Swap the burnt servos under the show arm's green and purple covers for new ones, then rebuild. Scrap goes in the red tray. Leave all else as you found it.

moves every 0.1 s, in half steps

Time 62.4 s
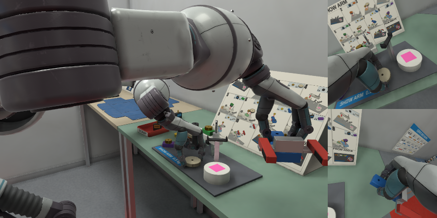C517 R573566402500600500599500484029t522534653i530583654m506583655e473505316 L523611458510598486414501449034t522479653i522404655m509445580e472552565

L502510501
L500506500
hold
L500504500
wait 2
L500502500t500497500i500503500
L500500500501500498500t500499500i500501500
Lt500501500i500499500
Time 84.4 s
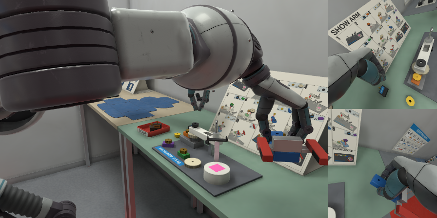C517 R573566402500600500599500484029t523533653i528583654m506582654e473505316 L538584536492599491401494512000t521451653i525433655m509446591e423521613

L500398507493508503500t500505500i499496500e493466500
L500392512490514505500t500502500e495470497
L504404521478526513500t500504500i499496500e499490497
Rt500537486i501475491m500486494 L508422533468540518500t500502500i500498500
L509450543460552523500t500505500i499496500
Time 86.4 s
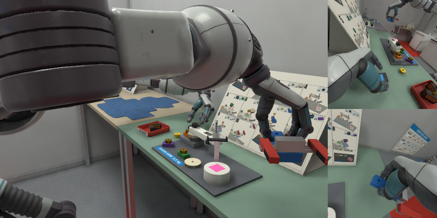C517 R573566402500600500599500484029t520533653i531582654m506583654e473505316 L537609552441570460444500583033t521479653i522405655m509446593e447556595

L500502500
Rt504538486
hold
L500502500
L499512497
L499522497t500496500i500503500
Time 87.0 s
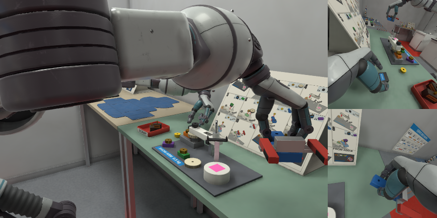C517 R573566402500600500599499484029t521533653i531582654m506583654e473505316 L537610552441571461444500583033t521479653i522405655m509446593e447556595

L499530497t500494500i500506500
L500526500
Lt501496500i501506500
L500504500t500497500i501506500
Lt499497500i501506500
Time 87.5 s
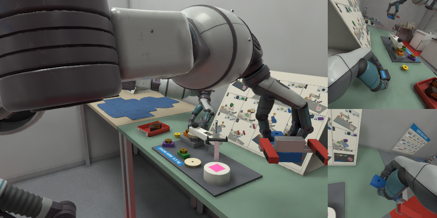C517 R573566402500600500599499484029t521533653i531582654m506583654e473505316 L537615552441571461444500583023t522473653i523413655m509446593e448559594

Lt499496500i500506500
Rt505538486 Lt499498499i500503499
Lt500493498i501506498m500500497
Lt500489498i502509498m500501496
Li501509498m500500496
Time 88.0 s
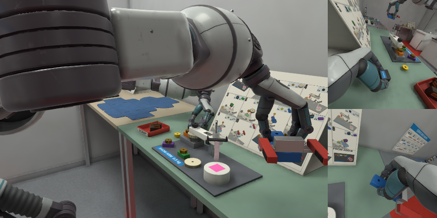C517 R573566402500600500599499484029t522533653i531582654m506583654e473505316 L537615552441571461444500583021t523472653i523416655m509446590e448559594

Lm500500496
Li501510498m500500496
Li501509498m500500496
L500498500t499492499i501508499m500500496
L498492499i501507499m500500496e500488504
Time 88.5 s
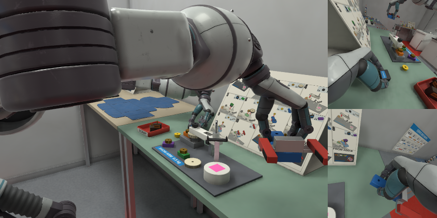C517 R573566402500600500599499484029t522533653i531582654m506583654e473505316 L537615552441571461444500583021t523472653i523416655m509446584e448559594

L497480498504500493500t499494499i501506499m500500496
L494468499509500485500t500496499i500504499m500499498
L486464501520500468500m500499500
L478466501530500450500i501505499m500500502
L471470501539500440500t501495500m500500502e393448583
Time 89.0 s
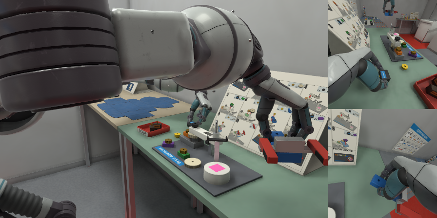C517 R573566402500600500599500484029t522533653i531582654m506583654e473505316 L535609552457586472445500583022t521472653i523416655m509445581e437551604

L469476500542498434500t501494500i501506499m500500501e388450577
L469482497543498433500t501493499i501507499m500500499e390458564
L469486497542500432500e392470554
L469490497540500435500e397476545
L471496498536500440500m500499499e414478534
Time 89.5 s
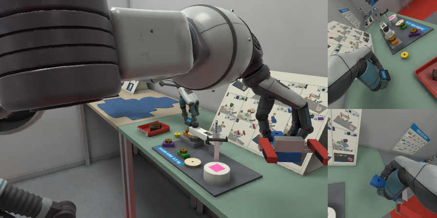C517 R573566402500600500599500484029t522533653i531582654m506583654e473505316 L530606553505600505444499583021t522472653i523416655m509445581e411541619

L474498496534502444500e429482525
L477504495531502449500
L477510495529502452500
L479514499526500457500
L484522500522500464500
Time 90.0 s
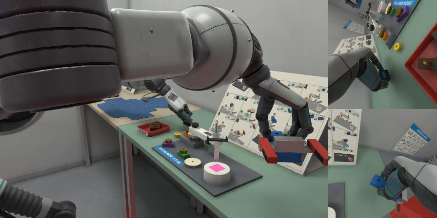C517 R573566402500600500599500484029t522533653i531582654m506583654e473505316 L526607553550580533445500583021t522472653i523416655m509444580e395542623

L490526501517500473500
L494528499
L498522499t501495499i500506498
L500512500i500505499m500501501
Lt501496499i500504499m500501503
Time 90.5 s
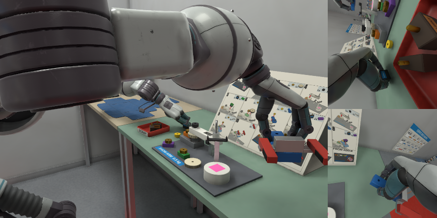C517 R573566402500600500599500484029t522533653i531582654m506583654e473505316 L525612553559571539445501583022t522472653i523416655m509445581e392548623

Lm500501503
Lm500500503
Rt505538486
hold
L500502500t500496500i500503500
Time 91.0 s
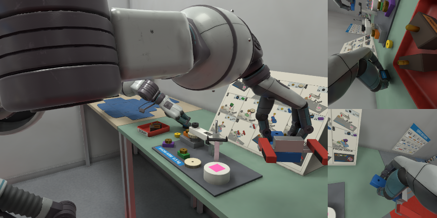C517 R573566402500600500599500484029t522533653i531583654m506583654e473505316 L525612553559571539445501583022t523472653i523416655m509445584e392548623

Lt500499500i500501500
L500502500t500501500i500500499
Li500500499
Lt500501500i500499500
hold
Lt501503500i500497500
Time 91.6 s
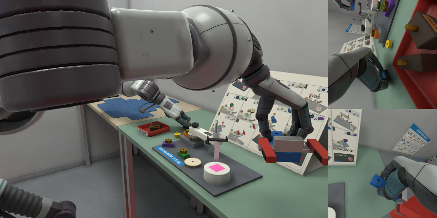C517 R573566402500600500599499484029t522533653i531583654m506583654e473505316 L525612553559571539445501583024t522474653i522414655m509445584e392548623

Lt500506500i499493500m500500502
Li499492500m500501505
Lt499503500m500500506
Lt499500500m500500505
Lm500500503
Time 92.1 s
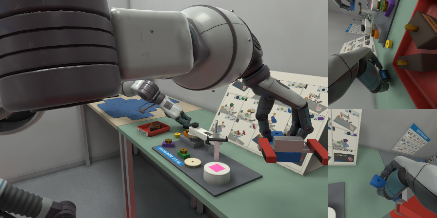C517 R573566402500600500599499484029t522533653i531583654m506583654e473505316 L525612553559571539445501583033t522479653i521406655m509446591e392548623

hold
Lm500500501
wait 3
L500492500
L500482500t500499500i500502500
L500470500495488501500t500498500
L499466502486474503500t500495499i500505499m500500498
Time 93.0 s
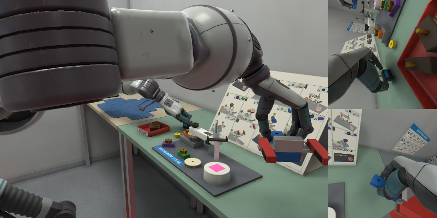C517 R573566402500600500599499484029t522533653i531583654m506583654e473505316 L525608554556572540440502580031t522478653i522407655m509446592e392547623

L500466500474456505500t500498500i500503500m500500501
L502470501464442506500t500496500i501504500
L502476504459432506500i501504500
L501480505458428507500t500496500i501505500
L501482505458428507500t500497500i500504500e542516486
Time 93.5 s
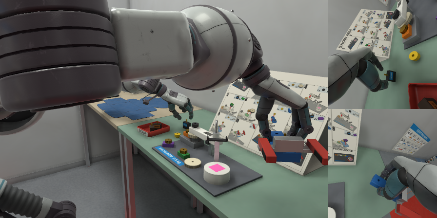C517 R573566402500600499599499484029t522533653i531583654m506583654e473505316 L524602554530588537408517534022t522472653i523414655m509446593e397552622

L501484505460428508500t500497500e543512487
L500486507460428508500t500501500i500499500e544512485
L499490509460428508500t500497500i500503500m500500498e543514484
L499494509460428508500t499500500i500501500m499500500e540514485
L499498509463432508500i499500500e535514484
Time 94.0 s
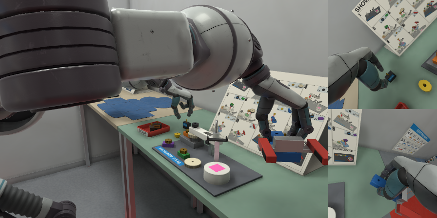C517 R573566402500600499599499484029t522533653i531583654m506583654e473505316 L523600555507599513406511468019t521470653i523416655m508446593e407555618

L499504506471448506500t500496499i500503499m500500499
L499508506481466505500t500499500i500500501m500499500
L499508502491482504500i500501500
Lt500497500i500504499m500500498
L500502500t500499501i500499500m500500501
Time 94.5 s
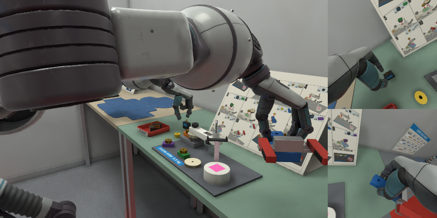C517 R573566402500600499599499484029t522533653i531583654m506583654e473505316 L523601556503600502415503447016t521468653i523418654m508445592e411558616

Lm500500501
Lt500501500
L503502499
L508508498
L514518497
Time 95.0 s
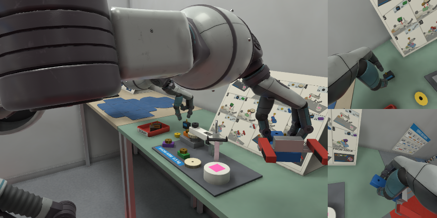C517 R573566402500600500599499484029t522533653i531583654m506583654e473505316 L524602556503600502415504447017t521468653i523416655m508445593e411558616

L518534494500498500500
L516540493t500497500i500504500
L509534496t500495500i500506500
L503520499t500495500i501506500
Lt500496500i501506500
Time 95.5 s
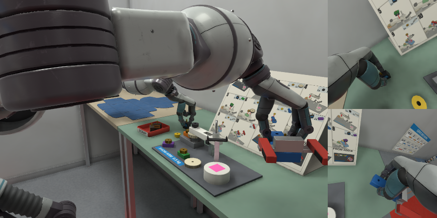C517 R573566402500600500599500484029t522533653i531583654m506583654e473505316 L526610555503600502416503446009t522463653i524422655m508445593e413562614

Lt500496500i501506500
Lt500496500i501506500
Lt500499500i500503499
Lt500496499i500506498m500500498
Lt501491497i501509497m500501496
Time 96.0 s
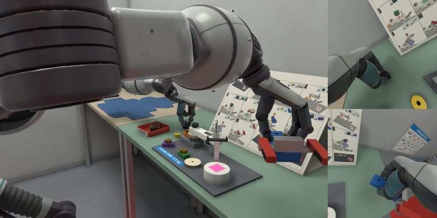C517 R573566402500600500599499484029t522533653i531583654m506583654e473505316 L526610555503600502416504446006t521462653i524425655m508445592e413562614

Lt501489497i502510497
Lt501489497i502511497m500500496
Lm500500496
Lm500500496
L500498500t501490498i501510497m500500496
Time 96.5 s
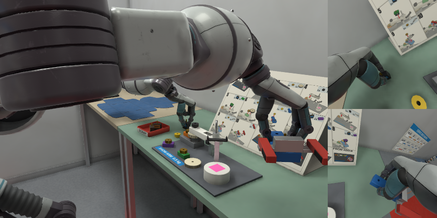C517 R573566402500600500599500484029t522533653i531583654m506583654e473505316 L526610555503600502416504446005t521461653i524426655m508446585e413562614

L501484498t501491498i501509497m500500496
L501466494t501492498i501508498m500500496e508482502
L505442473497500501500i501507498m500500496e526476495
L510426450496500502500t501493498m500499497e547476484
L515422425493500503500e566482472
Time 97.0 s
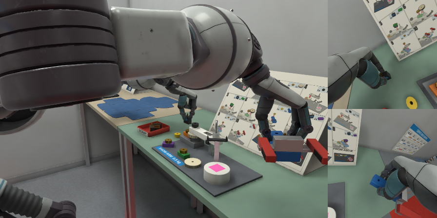C517 R573566402500600499599499484029t522533653i531583654m506583654e473505316 L528598548502600500416502446006t521461653i524426655m509445579e418558613

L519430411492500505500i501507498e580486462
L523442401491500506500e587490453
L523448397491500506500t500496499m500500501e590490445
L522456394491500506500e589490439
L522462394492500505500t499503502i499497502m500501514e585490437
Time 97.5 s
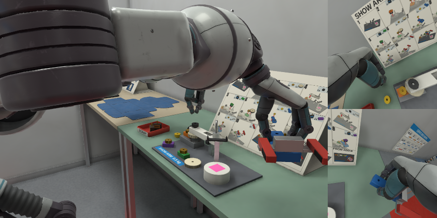C517 R573566402500600499599499484029t522533653i531583654m506583654e473505316 L533584522498600493416494446000t522455652i525432653m509445580e439556601

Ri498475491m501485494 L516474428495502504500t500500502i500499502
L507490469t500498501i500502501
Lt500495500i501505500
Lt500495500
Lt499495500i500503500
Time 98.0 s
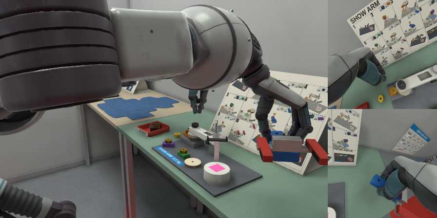C517 R573566402500600499599499484029t523533653i528583654m506582654e473505316 L535582516496600491416492447000t522452653i525434655m508446593e447555595

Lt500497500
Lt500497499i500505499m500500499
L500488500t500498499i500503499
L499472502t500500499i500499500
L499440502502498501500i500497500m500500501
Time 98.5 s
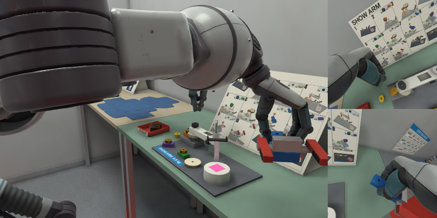C517 R573566402500600500599499484029t523533653i528583654m506582654e473505316 L535578516496600491416492447000t521452653i525434655m509446592e447554595

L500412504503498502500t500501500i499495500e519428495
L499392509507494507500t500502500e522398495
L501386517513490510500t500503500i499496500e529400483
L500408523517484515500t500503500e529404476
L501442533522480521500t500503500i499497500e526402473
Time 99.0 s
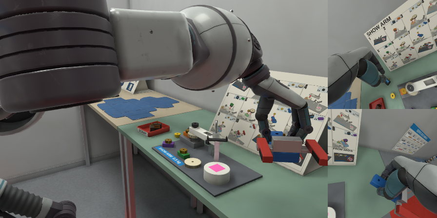C517 R573566402500600499599499484029t523533653i528583654m506582654e473505316 L535554520489599500422491439000t521455653i524428655m508446593e453533592

L504478540526478523500t501503500i500497500e514394478
Re500498500 L504506540526478523500i500497500e508392475
Re500498500 L504524540527476521500t500503500i500497500e506396471
L501542540526476523500e513416463
L504562540526478523500t500503500i500497500e517438461
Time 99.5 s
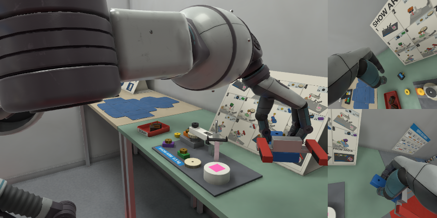C517 R573566402501600500599499484029t523533653i528583654m506582654e473505316 L534558531467593517438492422004t521459653i524424655m509446593e456508586

L504580540525478520500i499498500e523460458
L504600535524482519500t500503500i499497500e529472452
Rt503538486 L503610530519484514500t500506500i499495500e532474447
L501616522514488511500t500509500i499492499e532474444
L500618516512492507500t500510500i499490499e534502453
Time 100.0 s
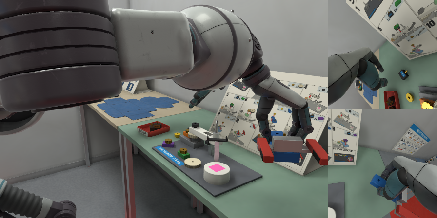C517 R573566402500600499599499484029t522533653i528583654m506582654e473505316 L534584540450583526451498413016t521468653i523417654m509446593e463500573

L500616512509494505500t500511500i499489500e532532466
L502616508t500510500i499490500e529560483
L501598505502498501500e521552489
L499570502t500503500e513540494
L498540499
